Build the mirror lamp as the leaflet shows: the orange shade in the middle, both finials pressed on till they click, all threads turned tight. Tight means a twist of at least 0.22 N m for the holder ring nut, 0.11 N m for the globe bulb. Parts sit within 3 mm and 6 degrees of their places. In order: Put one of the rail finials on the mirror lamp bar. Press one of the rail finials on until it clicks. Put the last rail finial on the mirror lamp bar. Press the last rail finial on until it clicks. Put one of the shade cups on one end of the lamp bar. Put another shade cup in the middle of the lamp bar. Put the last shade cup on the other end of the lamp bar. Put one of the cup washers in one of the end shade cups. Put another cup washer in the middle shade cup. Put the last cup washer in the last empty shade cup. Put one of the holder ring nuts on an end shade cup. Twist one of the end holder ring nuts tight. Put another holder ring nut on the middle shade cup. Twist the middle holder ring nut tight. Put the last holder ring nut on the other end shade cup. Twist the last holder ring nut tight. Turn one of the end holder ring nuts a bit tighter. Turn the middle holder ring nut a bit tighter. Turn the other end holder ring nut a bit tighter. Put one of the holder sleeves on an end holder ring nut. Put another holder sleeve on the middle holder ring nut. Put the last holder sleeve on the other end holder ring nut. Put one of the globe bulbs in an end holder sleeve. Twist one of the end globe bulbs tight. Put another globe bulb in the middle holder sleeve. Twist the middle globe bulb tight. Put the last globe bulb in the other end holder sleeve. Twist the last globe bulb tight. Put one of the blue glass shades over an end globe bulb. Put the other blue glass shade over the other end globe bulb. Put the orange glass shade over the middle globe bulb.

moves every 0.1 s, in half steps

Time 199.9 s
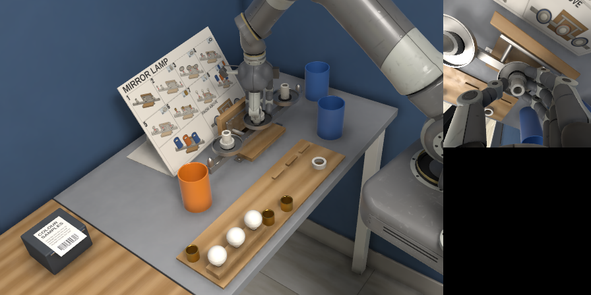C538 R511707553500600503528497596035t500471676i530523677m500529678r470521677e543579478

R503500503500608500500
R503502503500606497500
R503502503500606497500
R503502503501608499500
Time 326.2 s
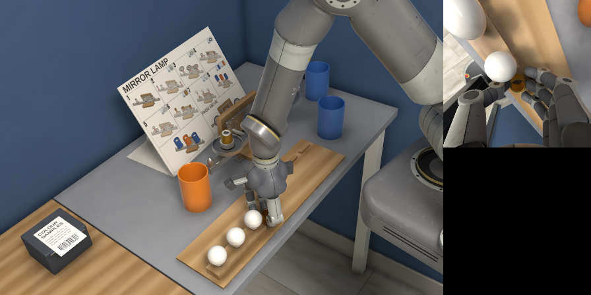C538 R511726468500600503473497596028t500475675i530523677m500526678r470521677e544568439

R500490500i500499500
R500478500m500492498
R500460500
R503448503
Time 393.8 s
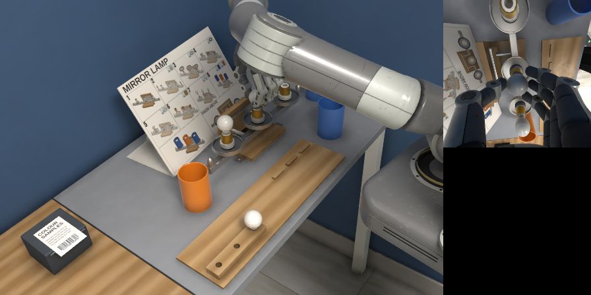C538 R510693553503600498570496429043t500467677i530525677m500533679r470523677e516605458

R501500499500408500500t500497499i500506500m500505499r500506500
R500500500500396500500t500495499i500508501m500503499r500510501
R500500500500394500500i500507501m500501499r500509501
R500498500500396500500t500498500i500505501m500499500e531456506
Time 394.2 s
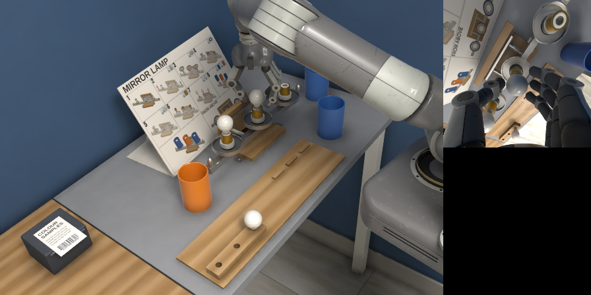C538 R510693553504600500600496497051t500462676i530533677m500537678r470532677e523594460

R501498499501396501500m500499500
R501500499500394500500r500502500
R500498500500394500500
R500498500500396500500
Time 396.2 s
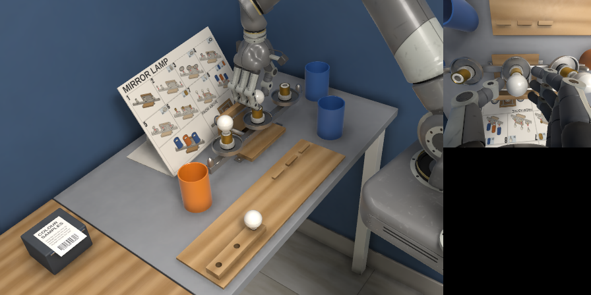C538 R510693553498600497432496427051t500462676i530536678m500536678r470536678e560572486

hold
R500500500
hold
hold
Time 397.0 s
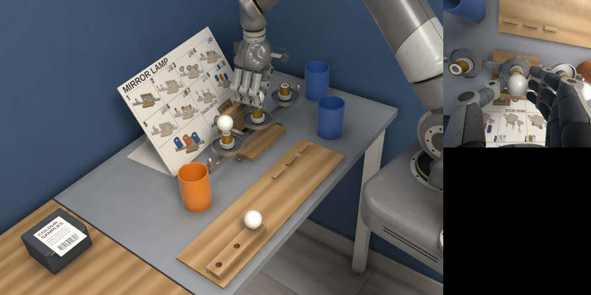C538 R510693553498600497444496417043t500466676i530532678m500532678r470532678e560572486

R500500500500510500500t500501500i500495500m500499500r500495500
R501500499500520500500i500495500m500499500r500495500
R501500499500536500500i500495500r500495500
R499500499500566500500i500496500r500495500
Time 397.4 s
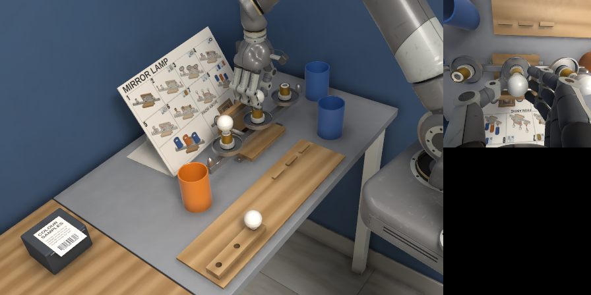C538 R511693553498600497431496428043t500466676i530528678m500532678r470528678e560572485

R499500499500592500500t500504500i500499500m500497500r500499500
R500500500500602500500t500508498i500498499m500495499r500498499
R500500500500604500500t500511497i500497499m500494499r500498499e471502472
R499500499500606500500t500509497
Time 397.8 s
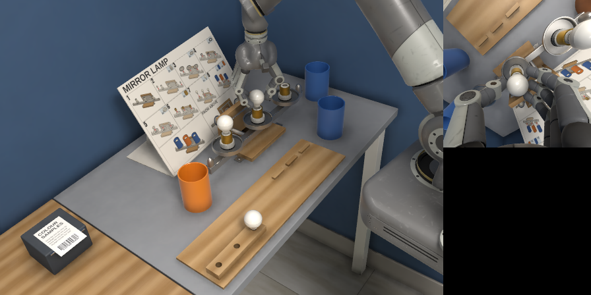C538 R511693553496600499400496495040t500469676i530525677m500531678r470525677e555572481

R499498499500606500500t500509498i500497500m500493499r500497500
R499498499500604500500
R497500500500604500500t500509498
R497500500500604500500m500492498e462514469
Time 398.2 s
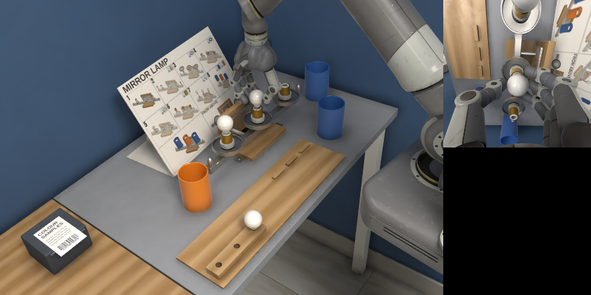C538 R511693553497600502428496569039t500469676i530522677m500531678r470523677e548573475

R499498501500604500500
R499500501499604499500
R499500501500604500500
R500500503501604499500
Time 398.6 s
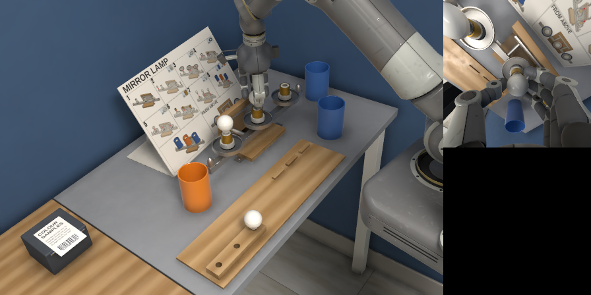C538 R510693553499600503501497600039t500469676i530522677m500531678r470522677e540577468

R501500501500604500500e454534472
R500500503500606500500
R501500501499606499500
R501500501499604499500
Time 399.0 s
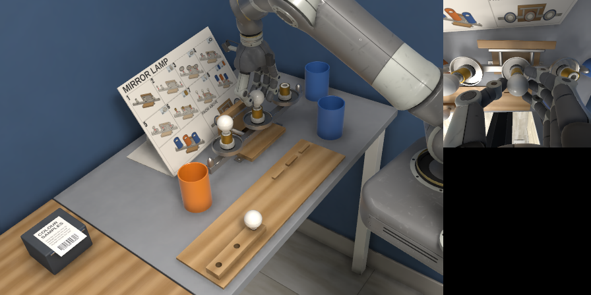C538 R510693553502600502574497568039t500469676i530522677m500531678r470522677e530585463

R501500501500604500500
R504500502500604500500
R504500502500604500500
R503500500500604500500
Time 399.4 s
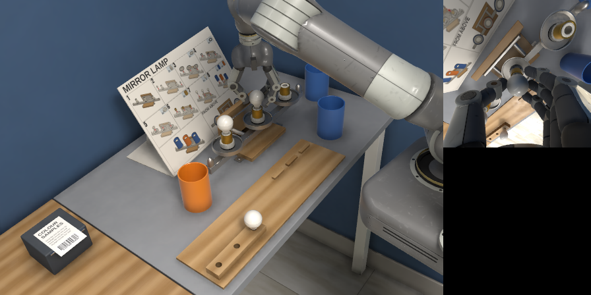C538 R510693553503600500600497493039t500469676i530522677m500531678r470522677e522595460

R503500500500606500500e465554489
R504500499500606500500
R504500499499596499500
R504500499497558500500
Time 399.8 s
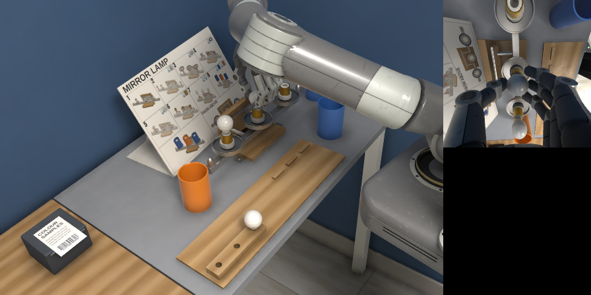C538 R510693554503600498565497424039t500469676i530522677m500531678r470522677e515606458

R503500497499520501500
hold
hold
R500500500500500500500
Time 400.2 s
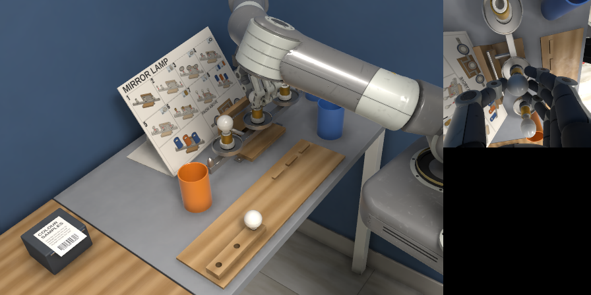C538 R510693554502600497558497419039t500469676i530522677m500531678r470522677e515607458

hold
Rt500510497i500498499m500491498r500498499
hold
Ri500499500
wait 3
Rt500509498
R501498499500498500500t500504499m500496499
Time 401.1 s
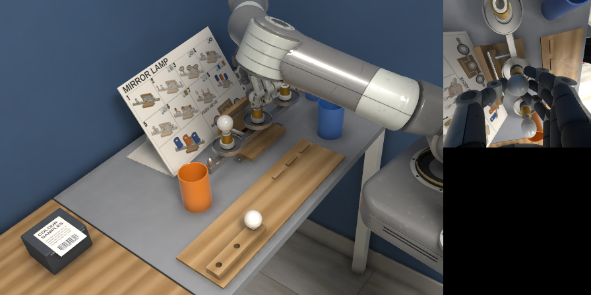C538 R510693554502600497558497419039t500470676i530521677m500532678r470521676e515607458

R503498497500492500500t500499500m500501500
R503498497500480500500t500498500i500502500m500502500r500502500
R503500497500464500500t500498500i500504500m500503500r500504500
R501500499500434500500t500497500i500505500m500504500r500505500
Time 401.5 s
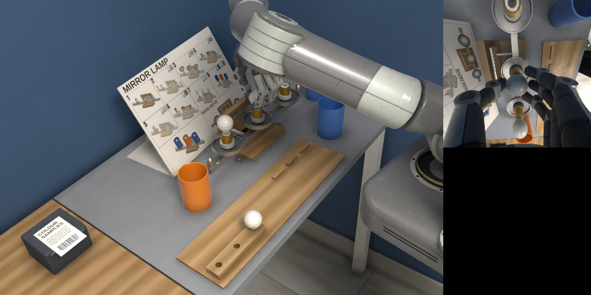C538 R510693553503600498575497434045t500466676i530523677m500534678r470523676e516605458

R501500499500408500500t500494500i500511501m500505500r500511501
R501498499500396500500t500494500i500510501m500502500r500510502
R499498499500394500500t500497500i500508501m500499500r500508501
R500500500500394500500r500504501e530458508
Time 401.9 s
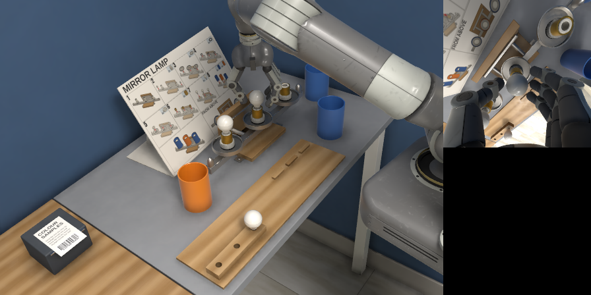C538 R510693553503600500600497508052t500461676i530534678m500536678r470533678e523594461

R500500500500396500500t500501500i500502500r500503500
R500498500500396500500
R500498500501396501500i500501500
R501500499501396501500
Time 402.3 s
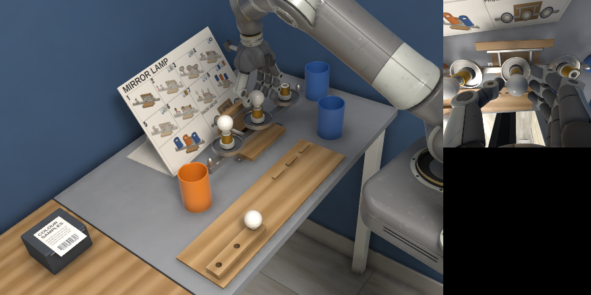C538 R510693553502600503570497571050t500462676i530535678m500536678r470536678e531584464

R501500499500394500500
R501498501500394500500
R501498501500396500500e538476522
R501500499500396500500
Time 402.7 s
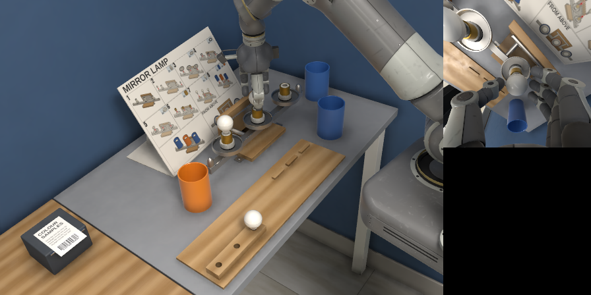C538 R510693553499600504485496599050t500462676i530535678m500536678r470536678e540577469

R499500499500396500500
R501498501500396500500
R501500501500394500500
R500500500500394500500
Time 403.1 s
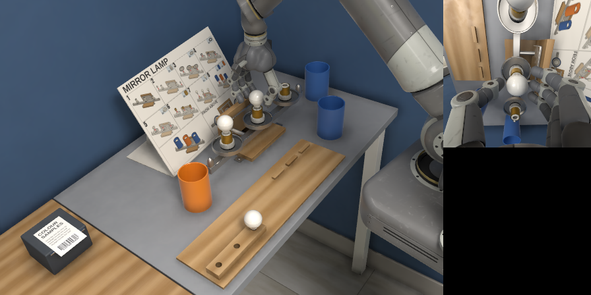C538 R510693553497600502424496565050t500462676i530535678m500536678r470536678e549573475

R500500500500396500500e526494525
R501500501500396500500
R501500501500394500500
R501498501500394500500
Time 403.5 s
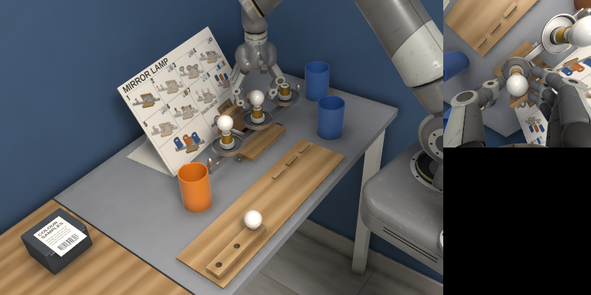C538 R510693553496600499402496478050t500462676i530535678m500536678r470536678e555572481

R500498500500396500500
R499500499499396499500
R500500500499402499500e514504520
R500500503500440500500
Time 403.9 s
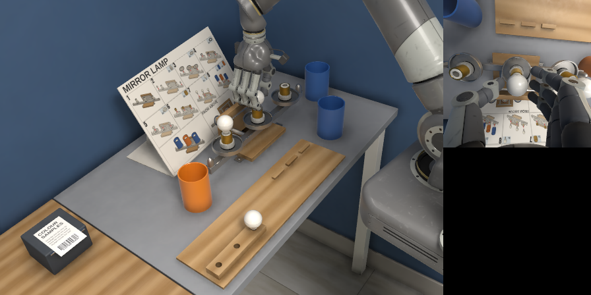C538 R510693553499600497443497418050t500462676i530535678m500536678r470536678e560572486

hold
R501502499500498500500
hold
R500500500
Rt500505500i500496500m500495500r500496500
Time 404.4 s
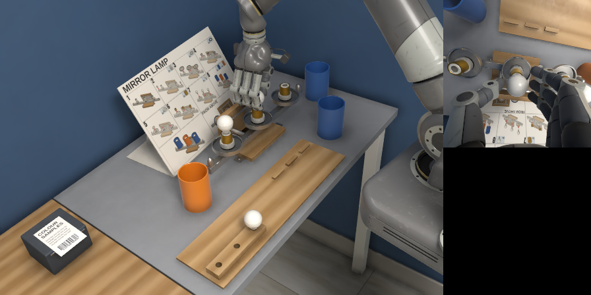C538 R511693553499600497446497416050t500462676i530535678m500536678r470536678e560572487

R500500500500502500500t500512500i500488500m500487500r500488500
R500500500500506500500t500513500i500488500m500487500
R500500500500508500500t500504499i500498500m500499499r500498500
R500500500500510500500t500506497i500502499m500496497r500502499
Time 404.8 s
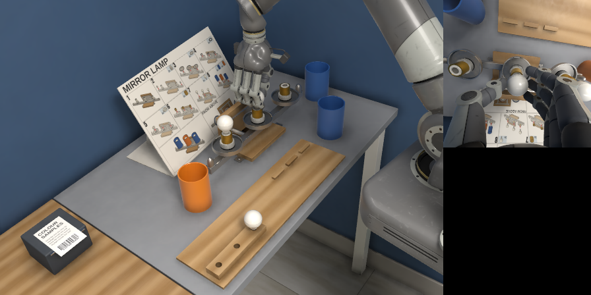C538 R510693553498600497444497418039t500468677i530525678m500531680r470526678e560572487

R499500499500520500500t500512495i500499498m500491496r500499498
R500500497500536500500t500517494i500495498m500488497r500495498
R500498497500564500500m500488497
R499498499500590500500t500517495i500495499m500486497r500495499
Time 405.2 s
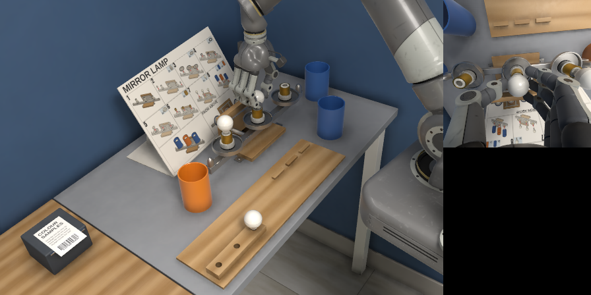C538 R511694554498600497421497439038t500470675i530523676m500532678r470524676e559572485

R497498497500602500500m500485497
R497496497501604501500i500497500r500497500e472498468
R496496498501606501500i500498500m500484496
R496498498500606500500
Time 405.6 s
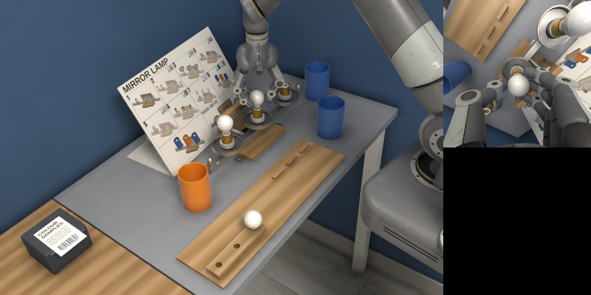C538 R511694553496600500401496514038t500471675i530520676m500532679r470521676e553572479

R496498501500604500500
R496496501501604499500
R496496501501604499500
R497498503500604500500e460516469
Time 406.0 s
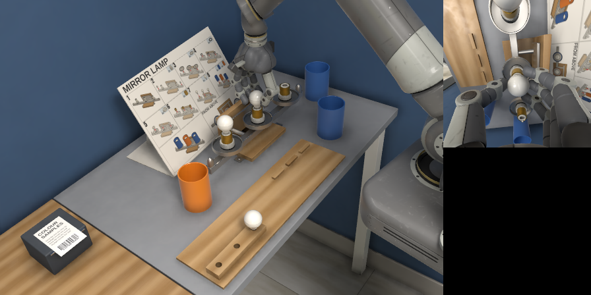C538 R511694553498600503441496581038t500471675i530519676m500532678r470520676e547574474

R497498503500604500500
R498496504500604500500
R498496504500606500500
R501498504501606499500
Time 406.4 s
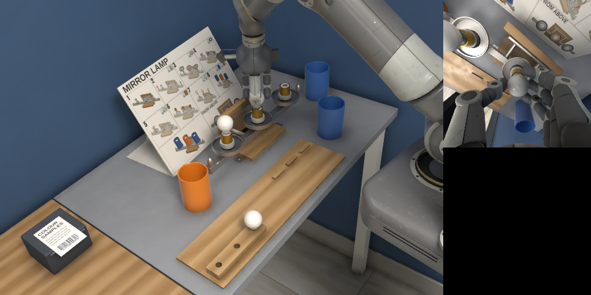C538 R510694553500600503518497598038t500471675i530519676m500532678r470520676e538579468

R501496504501604499500e455536474
R501496504500604500500
R503496503500606500500
R504496504500606500500
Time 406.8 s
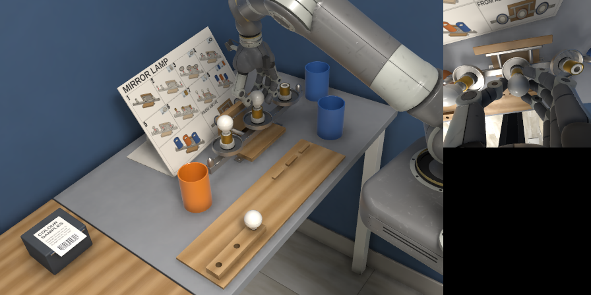C538 R510694553503600502583497555038t500471675i530519676m500532679r470520676e528587462

R506496503500604500500
R504496502500602500500
R506496500500592500500e468544489
R506496500500578500500
